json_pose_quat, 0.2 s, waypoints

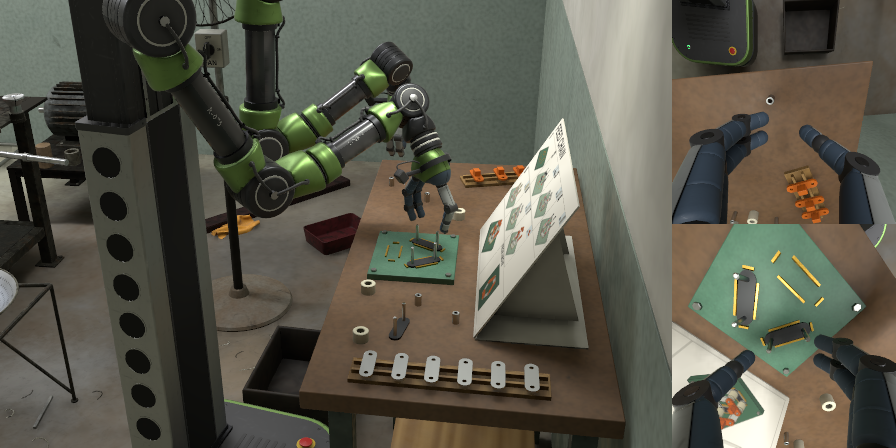R 455 141 77, 1 1 -100, -84 54 0, 64, tips 0 -41 145, 12 41 146, -12 40 147. L 292 471 96, 0 0 -100, 1 100 0, 33, tips 0 26 145, 12 -25 147, -12 -25 147. Base. Camera 825 -1350 820, -32 84 -44, 94 35 -3
{"right": {"position": [0.455, 0.141, 0.077], "rotation": [0.006, -0.477, 0.879, 0.004], "gripper": 0.064, "thumb": [0.000, -0.041, 0.145], "index": [0.012, 0.041, 0.146], "middle": [-0.012, 0.040, 0.147]}, "left": {"position": [0.292, 0.471, 0.096], "rotation": [0.000, 0.003, 1.000, -0.002], "gripper": 0.033, "thumb": [0.000, 0.026, 0.145], "index": [0.012, -0.025, 0.147], "middle": [-0.012, -0.025, 0.147]}, "base": [0.000, 0.000, 0.000]}

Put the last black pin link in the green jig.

{"right": {"position": [0.457, 0.082, 0.083], "rotation": [0.207, -0.254, 0.940, 0.094], "index": [0.012, 0.041, 0.147]}, "left": {"rotation": [0.001, 0.005, 1.000, -0.004], "thumb": [0.000, 0.025, 0.146], "index": [0.012, -0.024, 0.146]}}
